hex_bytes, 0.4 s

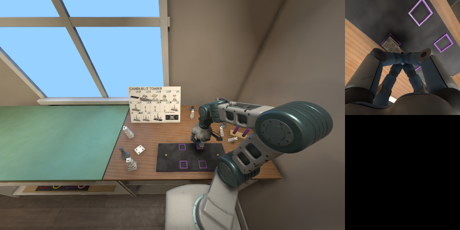R 163 620 382, -1 100 -1, -100 -1 -1, 2, tips 0 -10 156, 10 0 157, 0 11 156, -10 0 157. Base. Head 0 45. Camera 753, 0 71 71, 100 0 0

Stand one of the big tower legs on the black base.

7FD806853800800800FFF80080081A800800800800800800800800800800800800800800
